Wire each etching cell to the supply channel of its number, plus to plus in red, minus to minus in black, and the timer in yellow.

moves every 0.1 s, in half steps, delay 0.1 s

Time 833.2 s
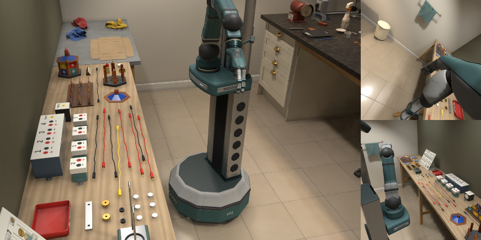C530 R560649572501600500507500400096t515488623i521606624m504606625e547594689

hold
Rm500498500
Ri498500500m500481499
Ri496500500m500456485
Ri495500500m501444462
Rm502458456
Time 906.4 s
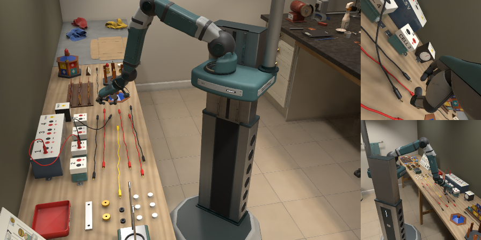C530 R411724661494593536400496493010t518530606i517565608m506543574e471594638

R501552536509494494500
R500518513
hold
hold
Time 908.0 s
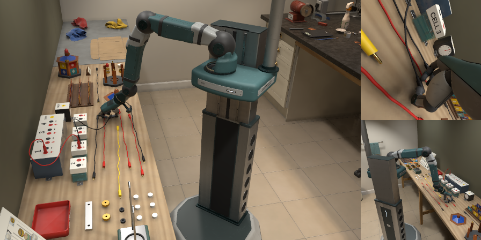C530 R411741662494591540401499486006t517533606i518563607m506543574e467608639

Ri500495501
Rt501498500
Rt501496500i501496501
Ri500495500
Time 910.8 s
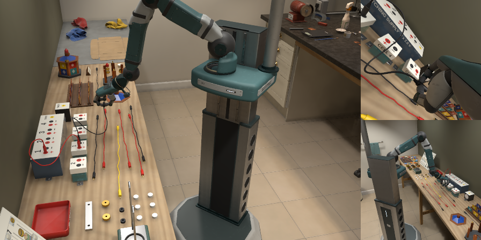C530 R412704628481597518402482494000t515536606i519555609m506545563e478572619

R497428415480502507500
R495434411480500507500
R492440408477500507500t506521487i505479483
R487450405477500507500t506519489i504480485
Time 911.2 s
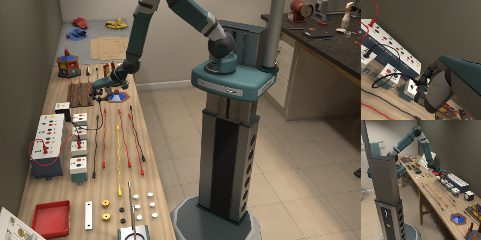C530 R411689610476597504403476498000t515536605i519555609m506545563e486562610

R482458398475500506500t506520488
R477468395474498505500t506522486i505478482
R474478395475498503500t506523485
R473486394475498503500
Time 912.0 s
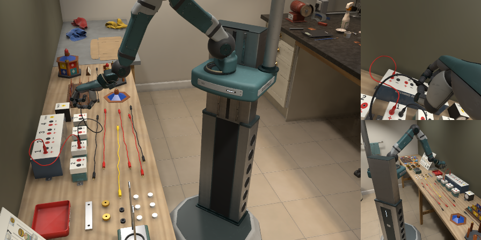C530 R400679565471590469404472507000t515536605i519555609m506545563e486565593

R470494394474500501500
R469494396473500499500
R469494396471500498500
R466502406471504498500
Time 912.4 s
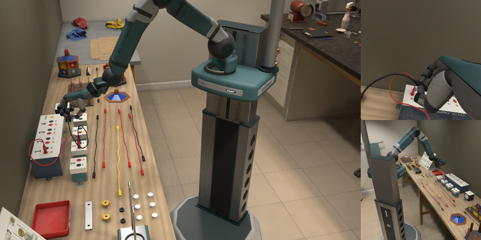C530 R393677543471583452404474513000t514536605i519555609m506545563e483571585

R463512427467508497500
R459526459465514496500
R459538494465518496500t507522486
R461546525468522496500
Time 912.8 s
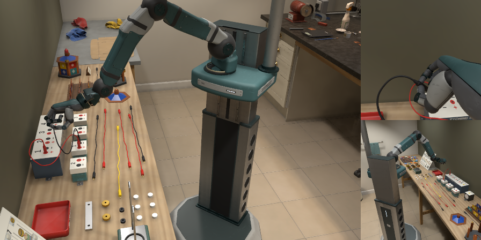C530 R385680529469570436405481525000t514536605i519555609m506545563e477583580

R462550544470522497500t508521487i505479483
R462552554471522498500t507518490i504482486m500500499
R462554557471522498500t506514493i503485490m500501498
R460554555470522497500t505511495i502488492m500500499
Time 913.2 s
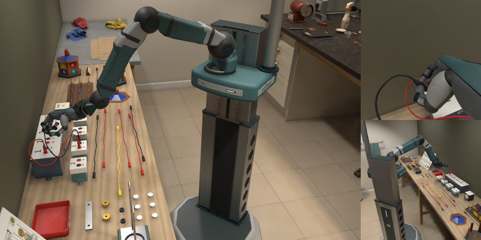C530 R377690537460556427410491543000t516536606i519555609m506545562e470595582

R462554554470522497500
R462554557470520500500t504513494i502487491
R462552557470520500500m500500501
R471540545477516500500t503513494
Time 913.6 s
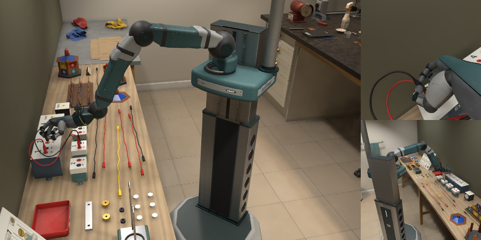C530 R368701548449540424418504557000t517535606i520555609m506545561e465610587

R485520524
R496504509497502500500
R500498503t503512494i501488492
Ri502488492
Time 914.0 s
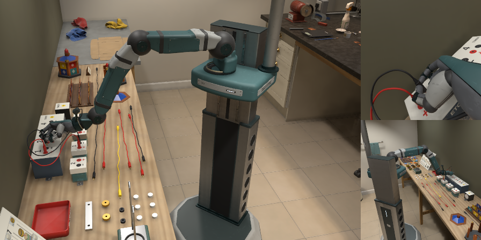C530 R365705552445534424421509561001t518534607i520555609m506546562e464614588

hold
hold
hold
hold
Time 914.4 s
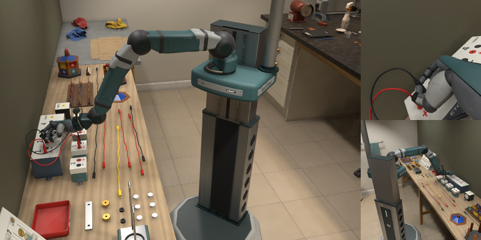C530 R365705552445534424421509561001t518534607i519555609m506546562e464614588

hold
R494510501504500501500
R489518502506498502500
R489518502
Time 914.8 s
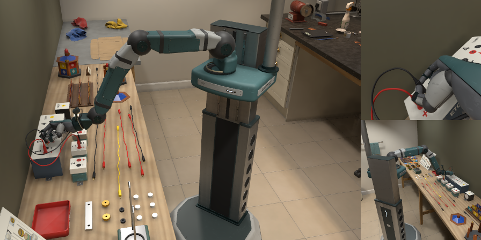C530 R364706552445535424421507561001t518534607i519554609m506546562e464616588

R492512501
R494508501
R496508499501500498500
R500506500506498499500
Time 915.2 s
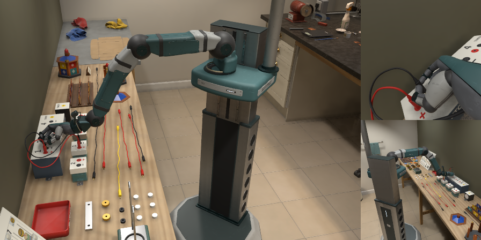C530 R363709552445536424421506561001t518534607i519554609m506546562e464619588

R504504501510496500500
R510502503517494498500
R513502502521494496500
R510502503515494496500t501515492i503486491
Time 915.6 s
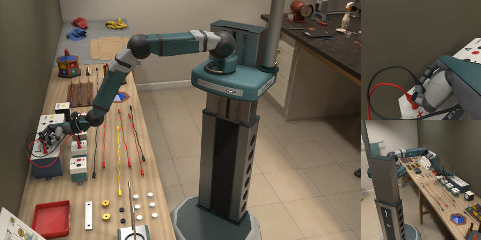C530 R364709553448543426419502559001t519534607i519555609m506546562e464616588

Rt502517490i504484488
Rt502520488i505481486
Rt502522486i505479484
Rt502524484i505478482
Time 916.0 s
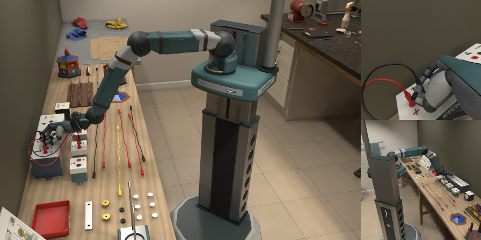C530 R364710553449547428418500557001t519534607i519555609m506546562e464615588

Ri506477481
Rt502525484
R504502498t502525483
hold
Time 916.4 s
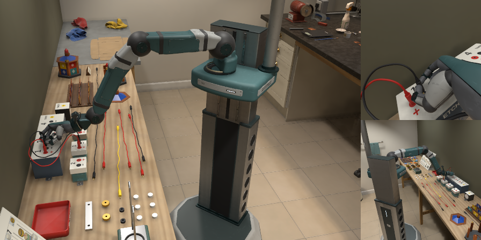C530 R364709553449547428418500557001t519534607i519555609m506546562e464615588

R504504498
hold
Ri506476480
R503510500
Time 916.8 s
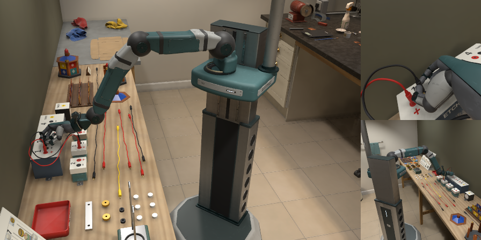C530 R365709553449547428418500557001t518535607i519555609m506546562e464615588

R503514500
R506516499
R506518499
R506520499
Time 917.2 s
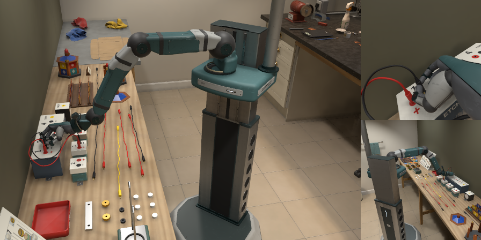C530 R365711553450547428418500557001t518535607i519555609m506546562e464617588

R508522499
R510528500
R508532499
R507532498
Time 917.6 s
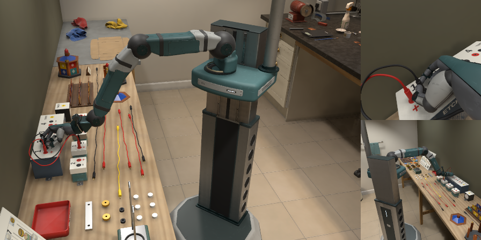C530 R365712552449546427418499557000t519536606i519556609m506546562e464619588

R507528498
R511526498
R512528501
R512530504
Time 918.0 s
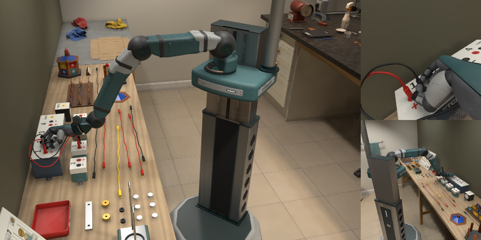C530 R365713552449546427418499557000t519536605i519556609m506546562e464620588

R509532504
R506532505
R505526504t500514493i503485490
R503512502t499501500i500498500
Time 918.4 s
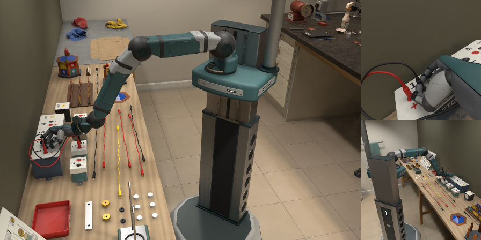C530 R365714552449547428418499557000t520536605i519556609m506546562e464620588

R502502501t499498500i500502500
R502498501t500496500i500504500
R505490504t499492501i499510498m500499502
R514478515499502502500t498491502i499509498m500499506
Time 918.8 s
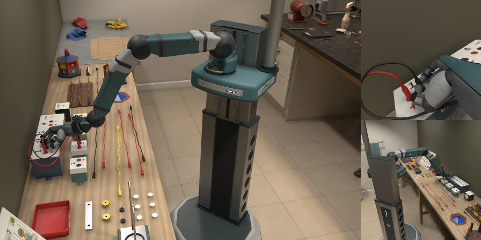C530 R365713553450548428418500557007t520531606i518561609m506545563e464617588

R522468527500504500500t498497501i499505499
R529460532501502498500t499501500m500500506
R537450528506500495500t499503499i500499500m500500506
R543436523512498491500m500499505
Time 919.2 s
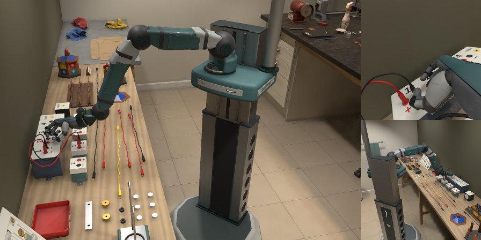C530 R371705560449550430419500559012t518528607i518566608m506544570e465605591

R548426519516496489500i500499500m500499504
R551424519517494488500
R542438514514494488500
R522468504
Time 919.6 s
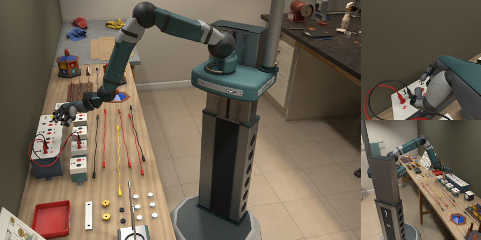C530 R381690564455561434417500556010t518529606i518565608m506543574e472584594

R506492499
hold
hold
hold
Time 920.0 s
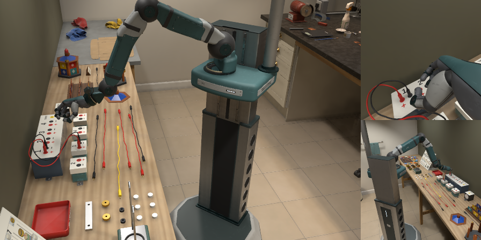C530 R382689564456562435417500556010t518529606i518565608m506543574e472583594

R532472507503498500500
R564446516510496497500
R584440518514492495500
R589456515518488493500
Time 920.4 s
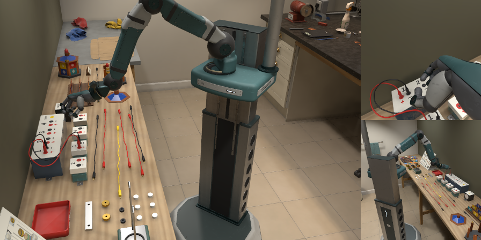C530 R393681567459566437416498553010t518529606i518565608m506543574e480571595

R584486506523484493500
R574514498527480491500
R568532494528478489500
R562540492528478489500
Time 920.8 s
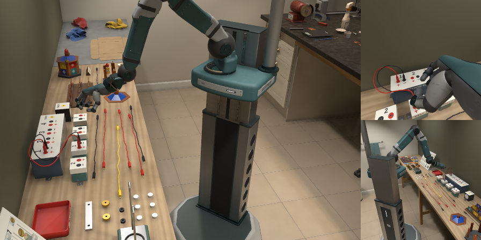C530 R410682568471579446409495541010t518529606i518565608m506543574e486564596

R554546491527476491500
R550554490526476489500
R546568489526476489500
R538578489524474491500
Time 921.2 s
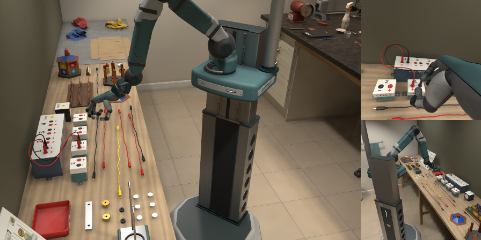C530 R421695567486590458403495524010t518529606i518565608m506543574e484567593

R524588488522476491500
R511598488518480493500
R497602488514484495500
R490602487511486496500
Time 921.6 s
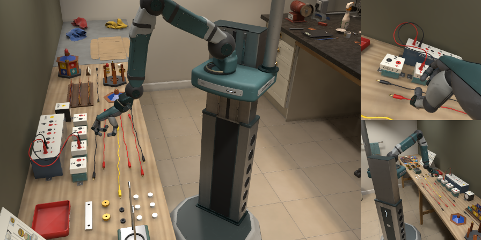C530 R424715565495595470400498508010t518529606i518565608m506543574e475581588

R486602489511488496500
R486596492510490497500
R491560496506494499500
R497522498
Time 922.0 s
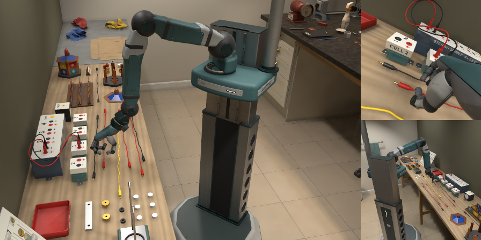C530 R422734564500597476400500500010t518529606i518565608m506543574e469597585

R500500500500500500500
hold
hold
hold
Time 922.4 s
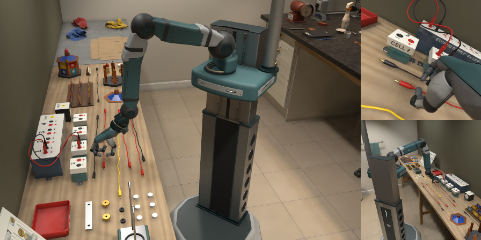C530 R422734564500597476400500500010t518529606i518565608m506543574e468597585

hold
R500514487500498500500
R501526473500494500500
R502532471500494500500
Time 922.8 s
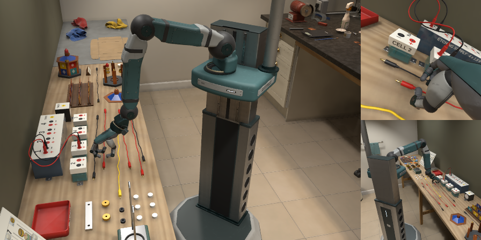C530 R422736561501597476400500498010t518529606i518565608m506543574e468600584

R501530478500496500500
R500526490
R500522497
hold
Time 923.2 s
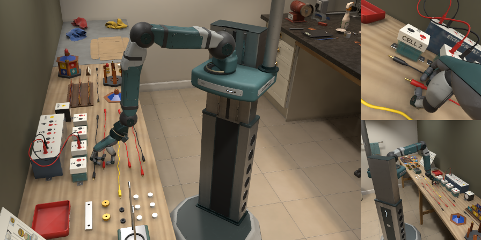C530 R422742558501597476400500497010t518529606i518564607m506543574e467605582

R503506500
Rt500504501i501495501
hold
Ri500495500
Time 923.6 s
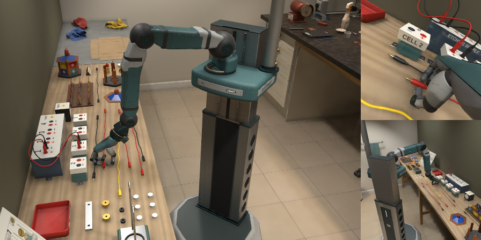C530 R422742558501597476400500497006t518531606i518561608m506543574e467605582

Rt500503500i500495500
Ri500495500
Rt500498500
Rt500502499i501497498
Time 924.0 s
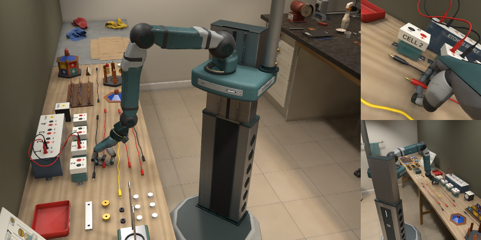C530 R422742558501597476400500497003t518533606i518557608m506543574e467605582

Rt501512494i502490493m500500497
Rt502520489i504483488
Rt502521488i504482488m500500497
Rt502521488i504481488m500500497
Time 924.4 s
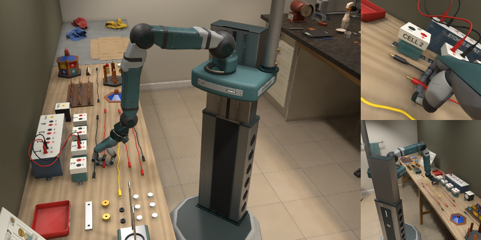C530 R422742558501597476400500497000t519535604i519556606m506543571e467606582

Rt502521488m500500497
Ri504480487m500500497
Rt502521487m500500497
hold
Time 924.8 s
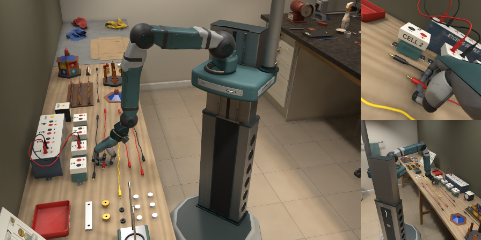C530 R422742558501597476400500497000t519536605i519555607m507543568e467606582

R500498497m500500497
R500484497
R500464497503494502500t502519488i504481487m500500497
R500446497510486507500t501516491i503484490m500500497
